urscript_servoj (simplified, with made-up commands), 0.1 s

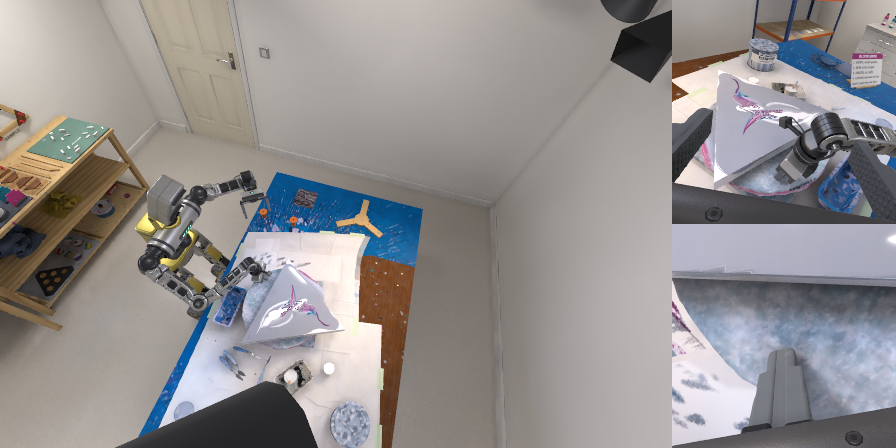R joints 65 16 -63 84 -125 90 48, 532 -30 872, 26 14 -96, 18 -98 -9, 0. L joints 62 54 -16 119 -87 69 5, 449 162 1217, 59 -75 -29, -79 -62 1, 110. Torso joints 367. Base. Camera 986 -613 2489, -9 55 -83, 96 27 7
right: servoj([1.1358, 0.2867, -1.1075, 1.4726, -2.1866, 1.5741, 0.8388])
right: rq_move(255)
left: servoj([1.0767, 0.9386, -0.2838, 2.0765, -1.5201, 1.1996, 0.0901])
left: rq_move(0)
set_torso([0.367])
set_base([0.000, 0.000, 0.0000])

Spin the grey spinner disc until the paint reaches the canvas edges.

right: servoj([1.1741, 0.1015, -1.1405, 1.1779, -2.3012, 1.3383, 0.7707])
right: rq_move(254)
left: servoj([1.0773, 0.9368, -0.2852, 2.0752, -1.5204, 1.1994, 0.0890])
set_base([0.000, 0.000, 0.0004])
